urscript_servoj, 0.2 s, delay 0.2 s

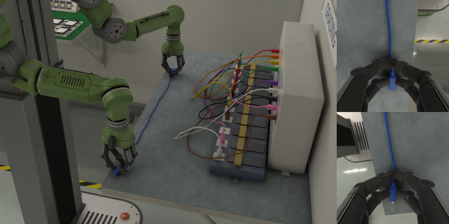R joints -9 -61 59 84 30 -99 45, 260 -171 16, 0 0 -100, 99 -11 0, 0, tips 19 -4 147, 18 8 147, -18 11 146, -18 -11 145. L joints 55 -24 42 74 36 -111 -20, 264 466 14, 0 1 -100, -100 2 0, 0, tips 19 1 145, 18 -7 146, -18 -11 145, -18 11 145. Torso joints 829. Base. Camera 610 -1025 816, -20 81 -55, 97 25 2
servoj([-0.1514, -1.0610, 1.0219, 1.4745, 0.5239, -1.7200, 0.7881]) # right
rq_move(255) # right
set_thumb([0.019, -0.004, 0.147]) # right
set_index([0.018, 0.008, 0.147]) # right
set_middle([-0.018, 0.011, 0.146]) # right
set_ring([-0.018, -0.011, 0.145]) # right
servoj([0.9659, -0.4198, 0.7330, 1.2867, 0.6257, -1.9434, -0.3499]) # left
rq_move(255) # left
set_thumb([0.019, 0.001, 0.145]) # left
set_index([0.018, -0.007, 0.146]) # left
set_middle([-0.018, -0.011, 0.145]) # left
set_ring([-0.018, 0.011, 0.145]) # left
set_torso([0.829])
set_base([0.000, 0.000, 0.0000])

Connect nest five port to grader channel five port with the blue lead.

servoj([-0.1574, -1.0652, 1.0259, 1.4749, 0.5250, -1.7300, 0.7961]) # right
set_thumb([0.018, 0.038, 0.113]) # right
set_index([0.018, -0.045, 0.095]) # right
set_middle([-0.018, -0.040, 0.100]) # right
set_ring([-0.018, 0.039, 0.100]) # right
servoj([0.9624, -0.4258, 0.7393, 1.2925, 0.6252, -1.9505, -0.3433]) # left
set_thumb([0.019, -0.035, 0.114]) # left
set_index([0.018, 0.044, 0.096]) # left
set_middle([-0.018, 0.039, 0.100]) # left
set_ring([-0.018, -0.039, 0.101]) # left
